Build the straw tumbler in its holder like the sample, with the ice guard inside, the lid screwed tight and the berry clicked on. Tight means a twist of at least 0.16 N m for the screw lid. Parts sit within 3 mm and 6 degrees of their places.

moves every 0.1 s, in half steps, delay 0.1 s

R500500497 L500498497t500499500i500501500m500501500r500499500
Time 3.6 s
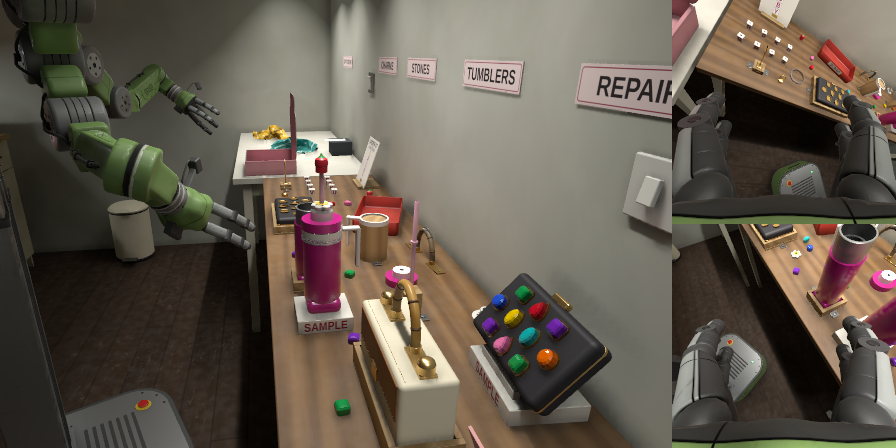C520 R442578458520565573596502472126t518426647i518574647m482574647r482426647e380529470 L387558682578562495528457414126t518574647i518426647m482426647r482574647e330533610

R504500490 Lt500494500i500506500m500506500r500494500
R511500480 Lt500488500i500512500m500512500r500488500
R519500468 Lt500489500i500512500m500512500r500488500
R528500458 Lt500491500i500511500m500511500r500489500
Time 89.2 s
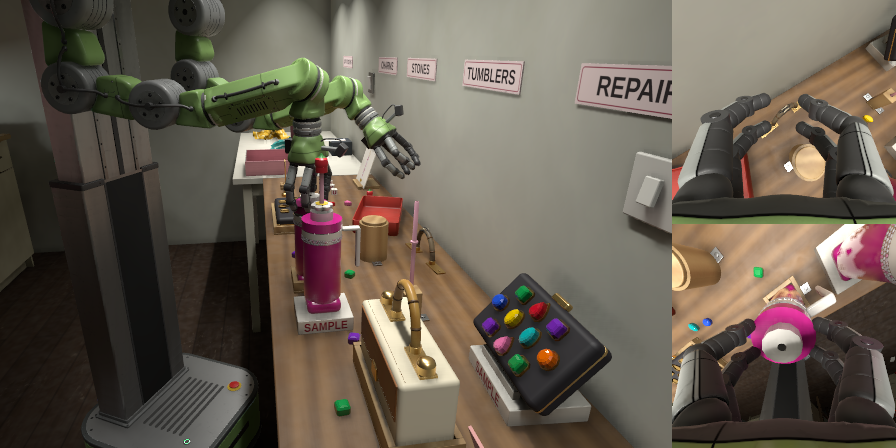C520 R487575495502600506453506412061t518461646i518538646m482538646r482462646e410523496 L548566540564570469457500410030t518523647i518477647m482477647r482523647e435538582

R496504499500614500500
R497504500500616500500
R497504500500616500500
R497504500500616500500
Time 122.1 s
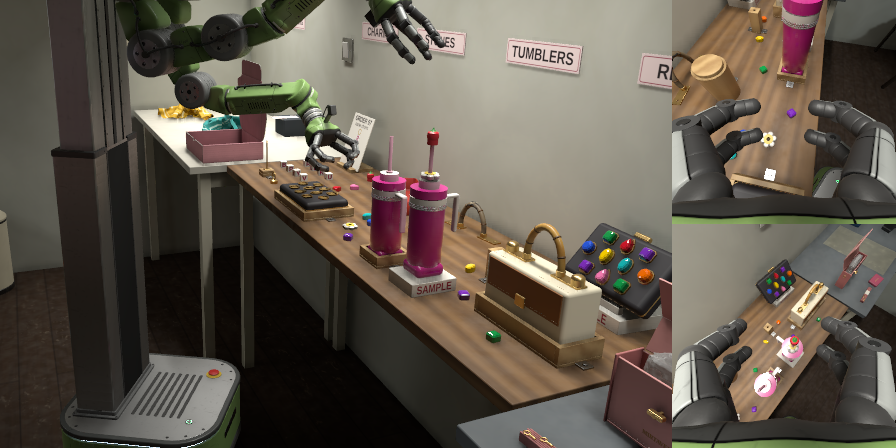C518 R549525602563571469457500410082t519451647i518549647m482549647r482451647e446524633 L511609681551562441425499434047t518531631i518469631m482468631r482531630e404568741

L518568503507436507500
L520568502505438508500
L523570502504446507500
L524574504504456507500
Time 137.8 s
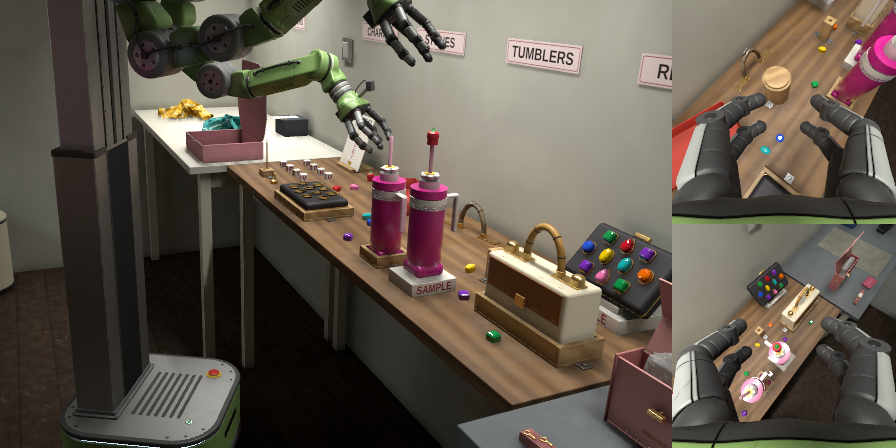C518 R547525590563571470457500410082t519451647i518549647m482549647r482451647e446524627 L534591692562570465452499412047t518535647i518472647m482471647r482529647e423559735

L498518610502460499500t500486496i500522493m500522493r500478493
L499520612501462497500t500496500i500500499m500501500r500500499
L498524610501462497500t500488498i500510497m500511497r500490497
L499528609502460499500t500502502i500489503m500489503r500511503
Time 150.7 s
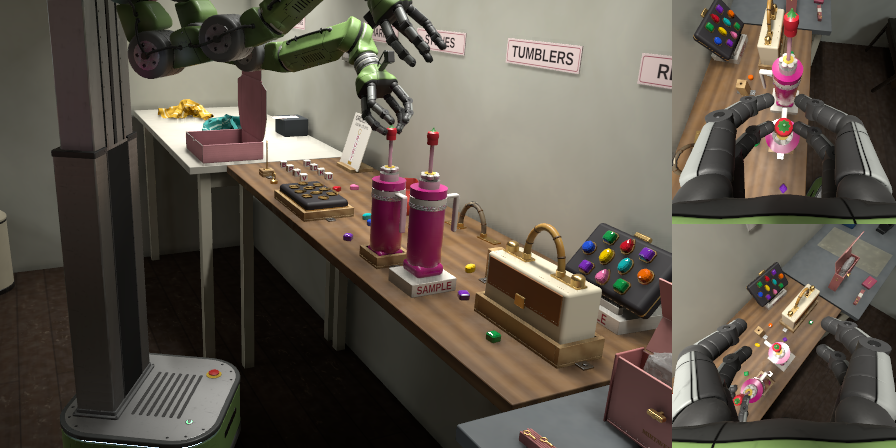C518 R548525590563571470457500410082t519451647i518549647m482549647r482451647e446524627 L538567627536568436413500451022t518519647i518481646m482481646r482519647e451538709

Lt500507500i500493500m500492500r500507499
Lr500507500
Lm500497500r500504501
hold
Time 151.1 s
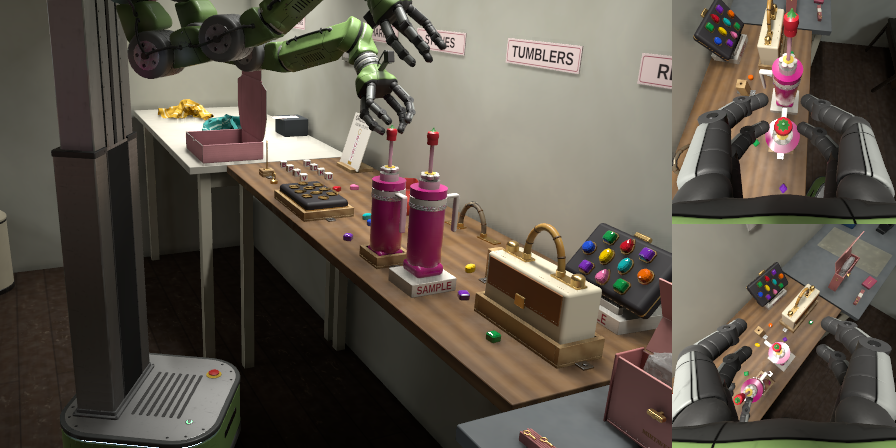C518 R548525590563571470457500410082t519451647i518549647m482549647r482451647e446524627 L538567627536568436413500451036t518526647i518474647m482474647r482525646e451538709

hold
hold
hold
hold
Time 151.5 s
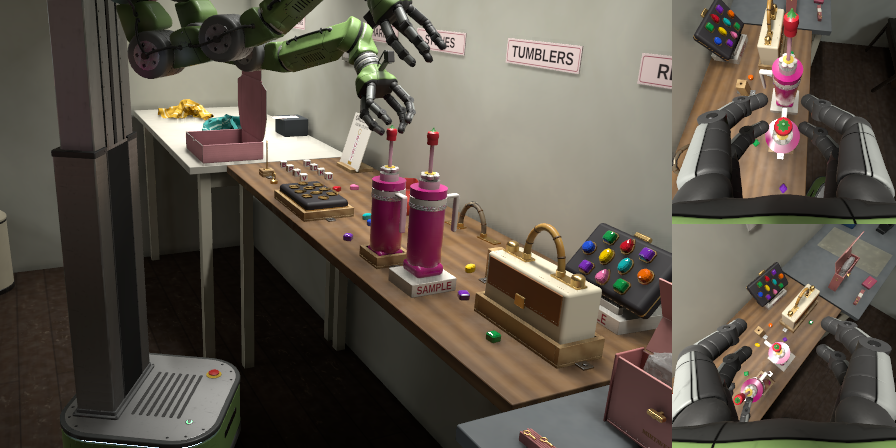C518 R548525590563571470457500410082t519451647i518549647m482549647r482451647e446524627 L538567627536568436413500451036t518526647i518474647m482474647r482526647e451537709

L498486504496500498500t500498500i500502500m500502500r500498500
L496476505491500494500t500495500i500505500m500505500r500495500
L497472507484500489500t500495500r500495500
L495476508477500486500t500495500i500505500m500505500r500495500
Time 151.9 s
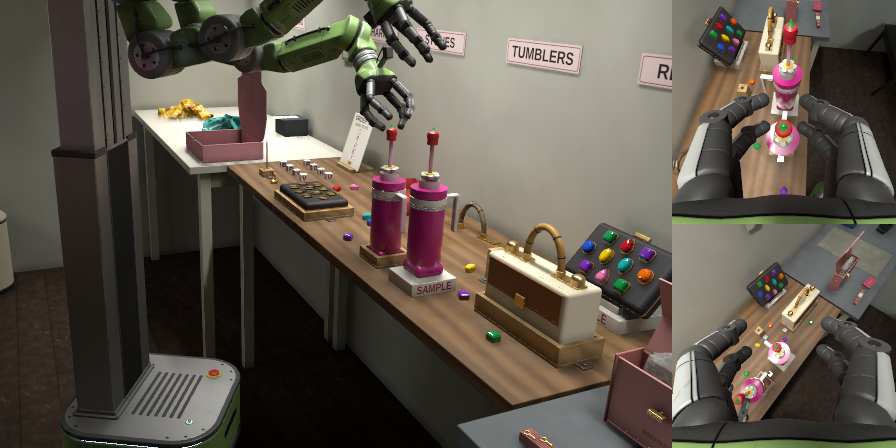C518 R548525590563571470457500410082t519451647i518549647m482549647r482451647e446524627 L538563627538563432413500451029t518522647i518478647m482477647r482523647e450540711

L496482509474500485500t500495500i500505500m500505500r500495500
L494492509472500485500t500495500i500505500m500505500r500495500
L494498509472500485500t500495500i500505500m500505500r500495500
L495502508473500484500t500495500i500505500m500505500r500495500
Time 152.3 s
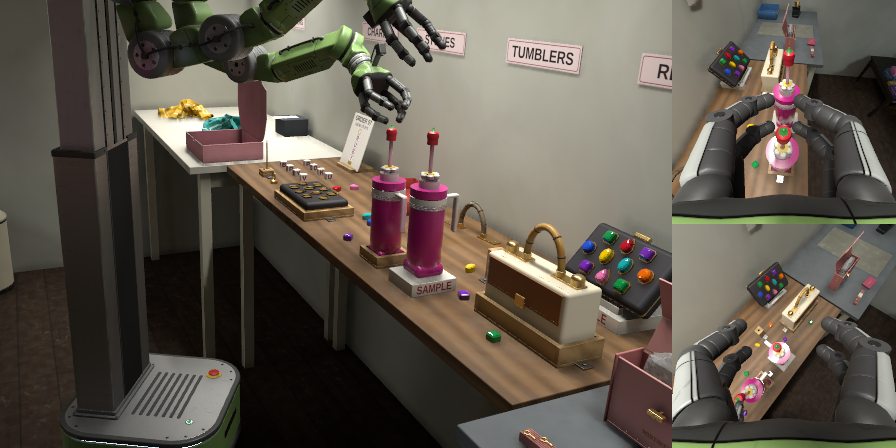C518 R547525590563571470457500410082t519451647i518549647m482549647r482451647e446524627 L537561628544547423413500451018t518517647i518482647m482482647r482518647e446546715

L497502507478500488500t500495500i500505500m500505500r500495500
L496506505485500491500t500495500i500505500m500505500r500495500
L495506503491500494500t500495500i500505500m500505500r500495500
L497510502t500495500i500505500m500505500r500495500
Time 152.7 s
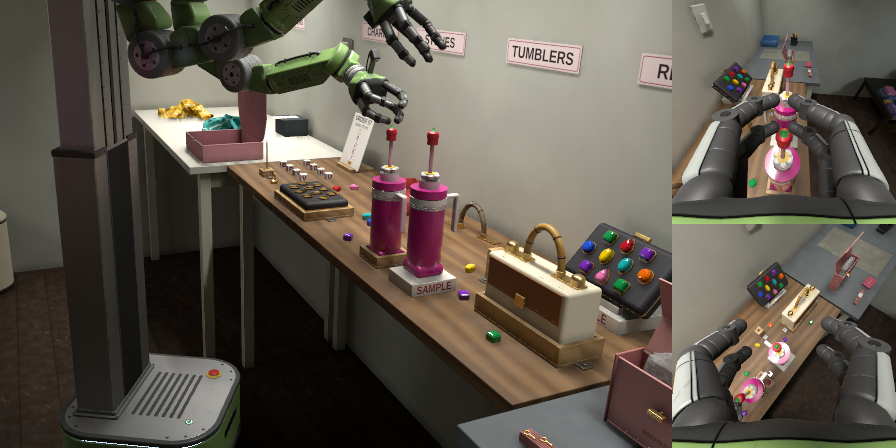C518 R548525590563571470457500410082t519451647i518549647m482549647r482451647e446524627 L537561628547532418413500451007t518511647i518488647m482488647r482512647e442552719

L498508501t500495500i500505500m500505500r500495500
L498510501t500496500i500505500m500505500r500494500
L499514503t500497499i500505498m500505498r500495498
L499520503t500486492i500521489m500520489r500480489
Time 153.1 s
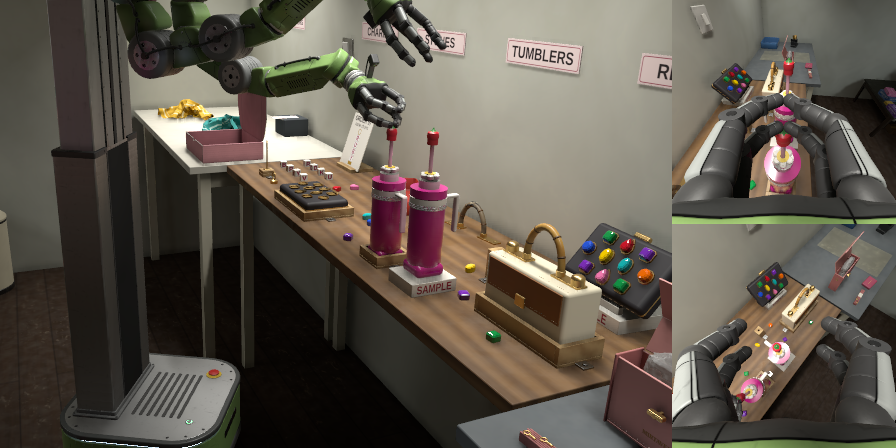C518 R547525590563571470457500410082t519451647i518549647m482549647r482451647e446524627 L537563628547530417413500451000t518506647i518493647m482493647r482507647e441554719

L499530503t500481490i500526485m500526485r500474485
L498540501t500489495i500516493m500516493r500484493
L499550503t500497499i500505498m500505499r500495498
L499560503t500498499i500504499m500503499r500496499
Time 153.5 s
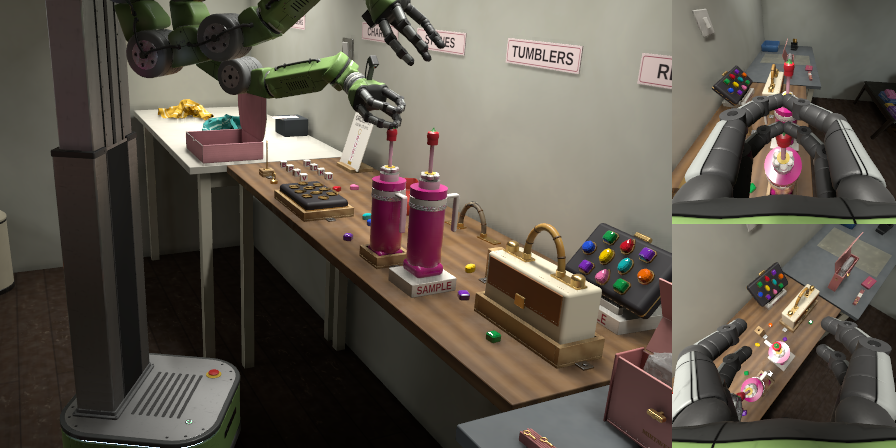C518 R547525590564571469457500410082t519451647i518549647m482549647r482451647e446524627 L537564628548528417413501451000t518505646i518493647m482494646r482506646e442554719

L501564502t500498498i500504498
L501568502t500498498i500504498r500495498
hold
L498568501
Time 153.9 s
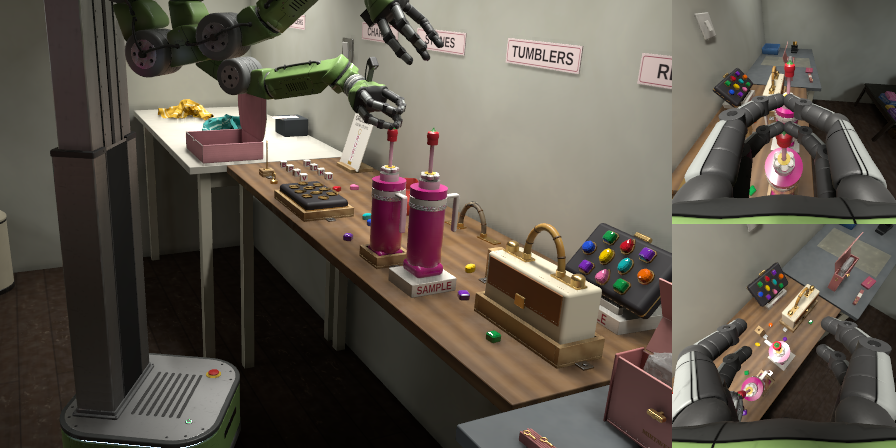C518 R546524591564571469457500410082t519451647i518549647m482549647r482451647e446524627 L538564628548527416413501450000t518506646i518493646m482494646r482507646e442555719

Lm500504499
Lr500494499
L499566503
L497550502m500505499r500493499
L497532502
L498510501i500503498r500493498
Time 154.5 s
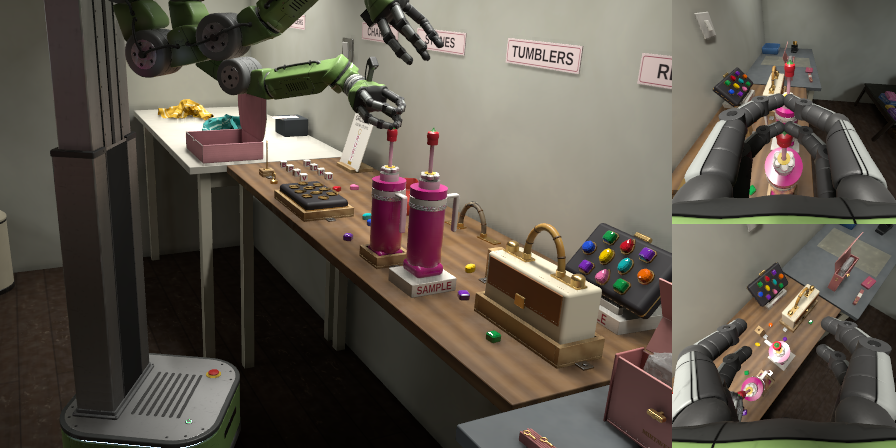C518 R546525591564571469457500410082t519451647i518549647m482549647r482451647e446524627 L537564628548527417413501450000t518506646i518493646m482494646r482508646e442555719

L497488502
L495476503
L492470503
L490478504t500498499
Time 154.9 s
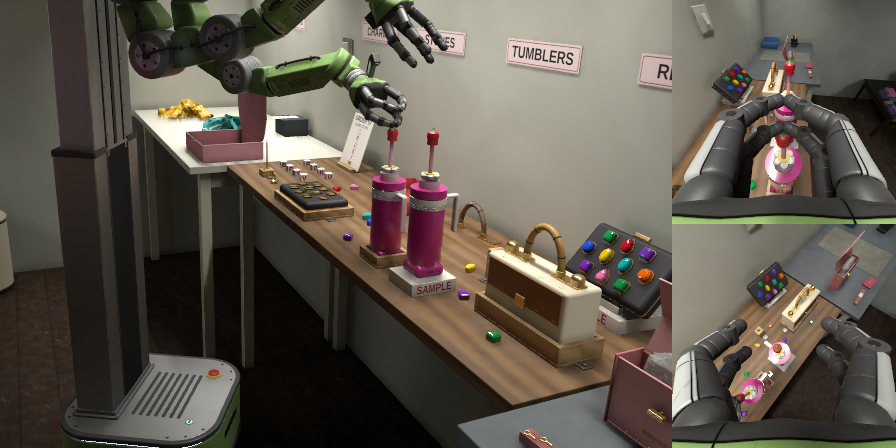C518 R548526590563571470457500410082t519451647i518549647m482549647r482451647e446524627 L538561628547531417413500451000t518506646i518493646m482494647r482506647e441553719

Lr500495498
Lm500505498
hold
hold
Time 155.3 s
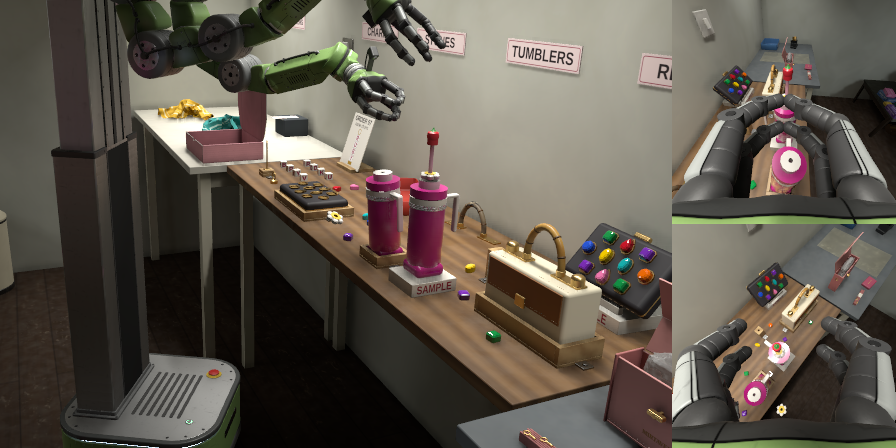C518 R547525590564571470457500410082t519451647i518549647m482549647r482451647e446524627 L536559629547531417413500451000t518506646i518493646m482494647r482506647e441553719

hold
L500498500m500504498
L500498500
hold
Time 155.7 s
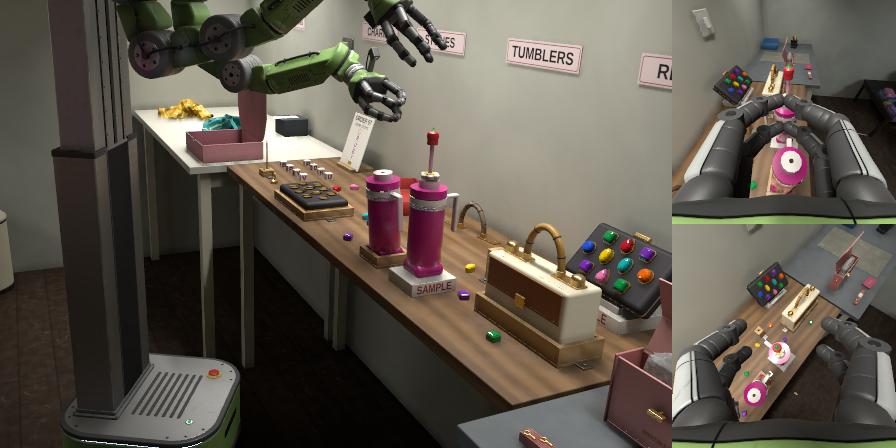C518 R548525590563571470457500410082t519451647i518549647m482549647r482451647e446524627 L537559628547531417413500451000t518506646i518493646m482494647r482506647e441553719

hold
Lr500496498
hold
hold
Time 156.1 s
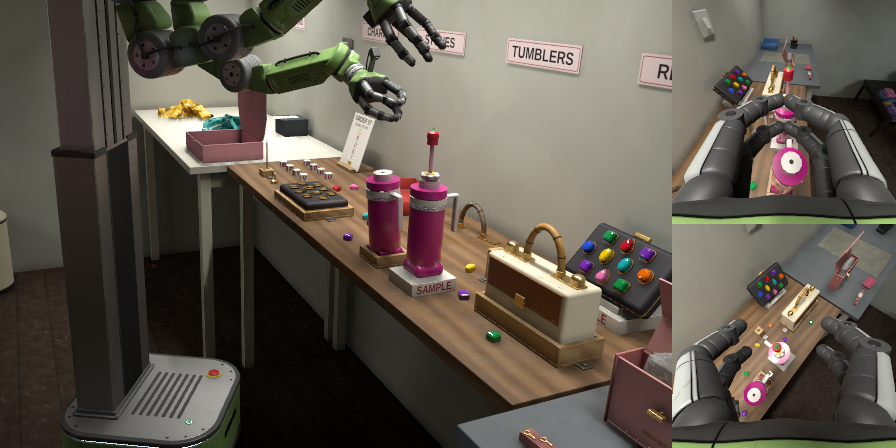C518 R547525590563571470457500410082t519451647i518549647m482549647r482451647e446524627 L537559628547531417413500451000t518506646i518493646m482494646r482506646e442552719

hold
L490488518502500503500i500503499
L481474538508500505500t500505501i500496501m500496500r500504500
L472468565514500508500t500521502i500480502m500480501r500519501
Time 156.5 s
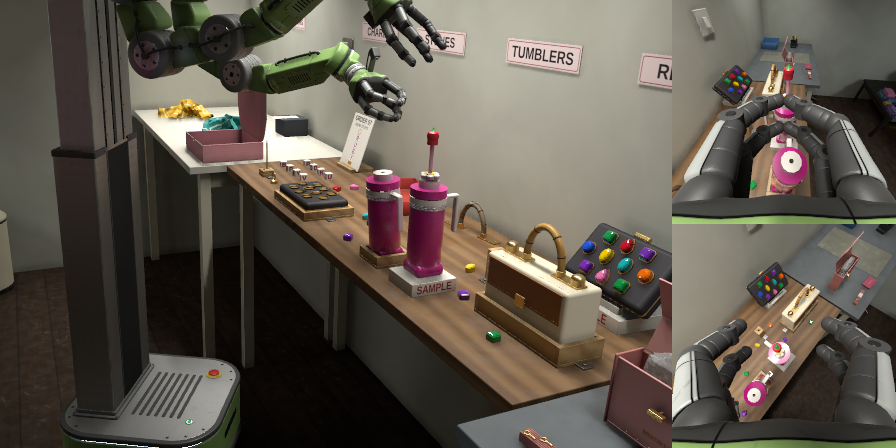C518 R548525590563571470457500410082t519451647i518549647m482549647r482451647e446524627 L537559629547532418413500451000t518506646i518493646m482494646r482507646e441552719

L466468585522500512500t500530501i500469501m500469501r500530501
L464468593524500516500t500527499i500472500m500472500r500528500
L467470591524500516500i500483499
L473478574522500512500t500505499m500493499r500507499
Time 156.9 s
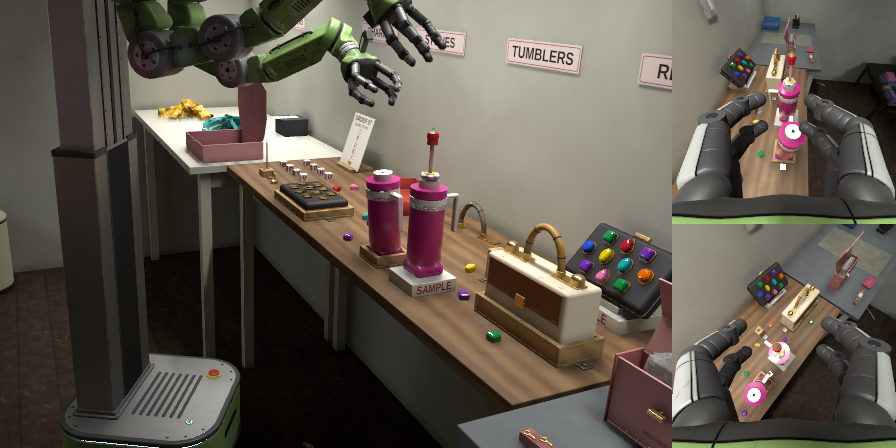C518 R547525590563571470457500410082t519451647i518549647m482549647r482451647e446524627 L530552647543548424413500450056t518537647i518465647m482466647r482534647e437549726

L481484552515500509500i500498500
L489490528
L495496510504502502500
Lt500499501i500501500
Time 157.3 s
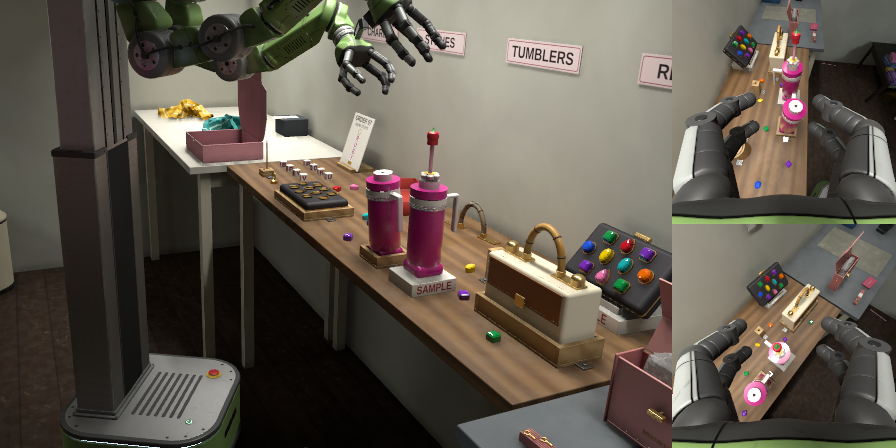C518 R548525590563571470457500410082t519451647i518549647m482549647r482451647e446524627 L527549657541557428413500450062t518539646i518461647m482462647r482538647e436546728

hold
Lt500499500
hold
L497498502
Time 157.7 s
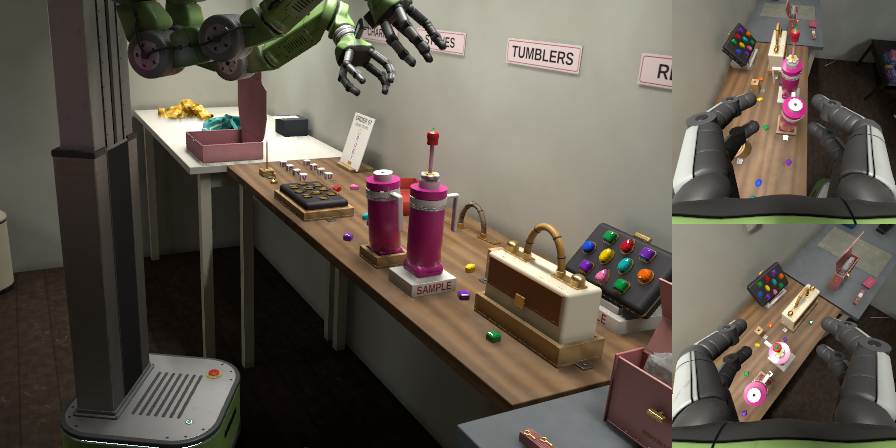C518 R548525590563571470457500410082t519451647i518549647m482549647r482451647e446524627 L527550657540558429413500451061t518538647i518461647m482461647r482538647e436546728

hold
L497498502
hold
L497498502
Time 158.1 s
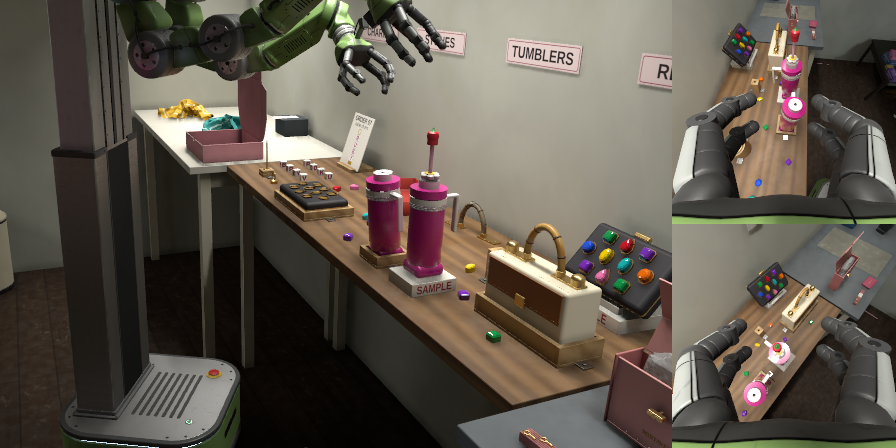C518 R547525590563571470457500410082t519451647i518549647m482549647r482451647e446524627 L527549657540558429413500451060t518538646i518461647m482461647r482538647e436546728

hold
hold
hold
hold
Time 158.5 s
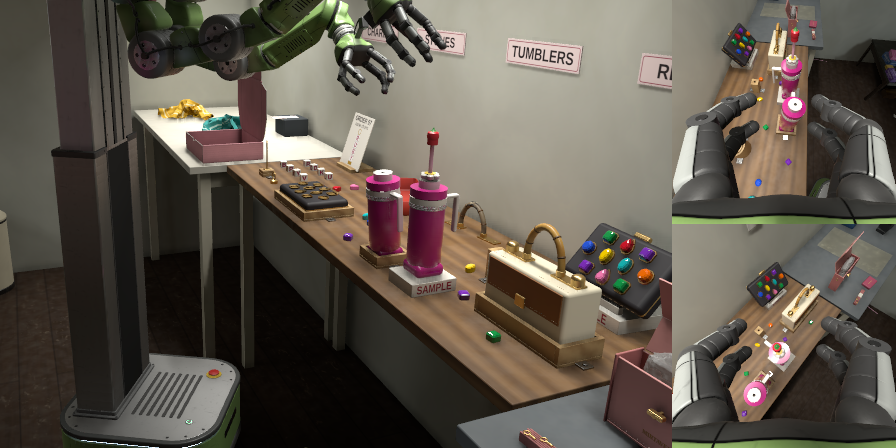C518 R548525590563571470457500410082t519451647i518549647m482549647r482451647e446524627 L526549657540558429413500451060t518538646i518461647m482461647r482538647e436546728

hold
hold
hold
hold
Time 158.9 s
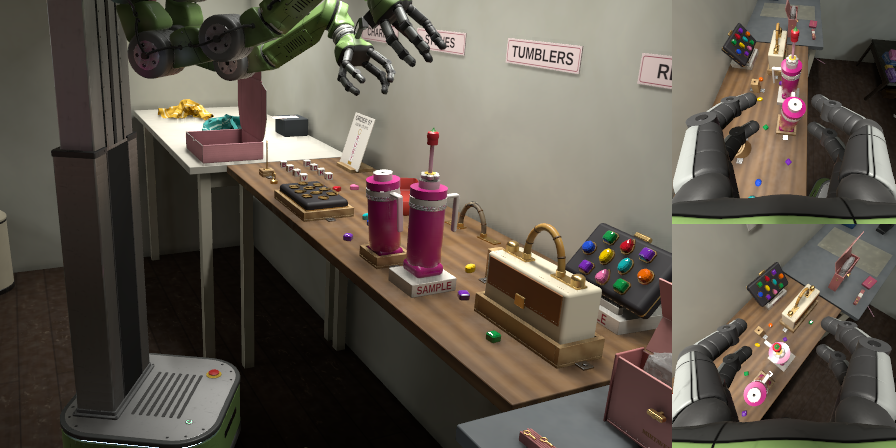C518 R548525590563571470457500410082t519451647i518549647m482549647r482451647e446524627 L526549657540558429413500451060t518538646i518461647m482461647r482538647e436546728

hold
hold
hold
hold
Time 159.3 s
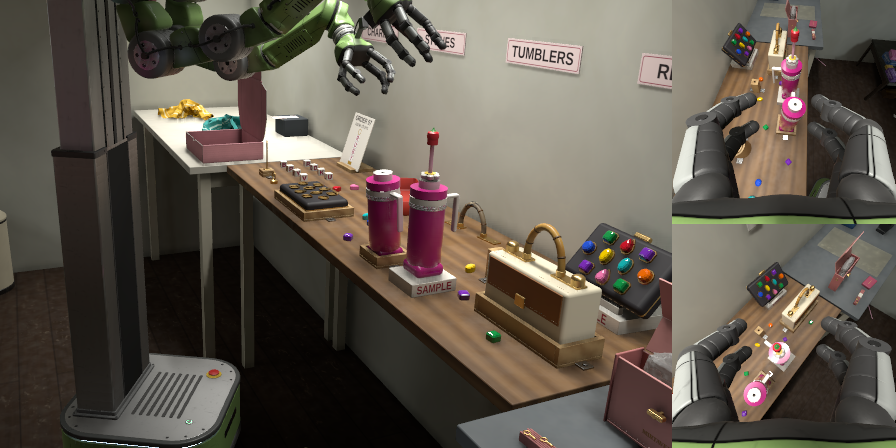C518 R548525590563571470457500410082t519451647i518549647m482549647r482451647e446524627 L526549657540558429413500451060t518538646i518461647m482461647r482538647e436546728

hold
hold
hold
hold
